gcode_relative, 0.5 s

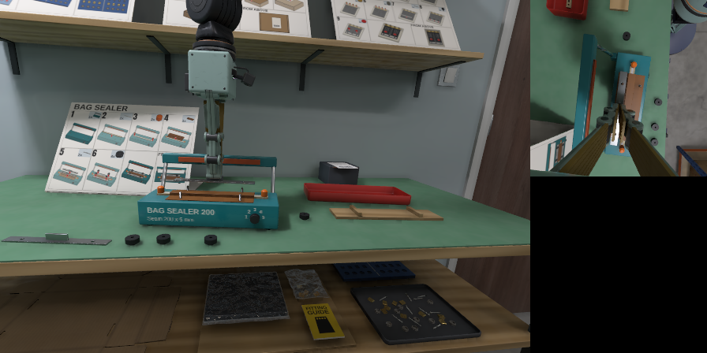R 578 -477 119, 1 1 -100, 13 99 1, 3. Base. Camera 540 101 237, -14 -96 -23, -99 13 4

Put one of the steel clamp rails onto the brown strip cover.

G91 G1 X-0.6 Y-1.0 Z-4.3 A0.0 B0.0 C0.0 S0.0
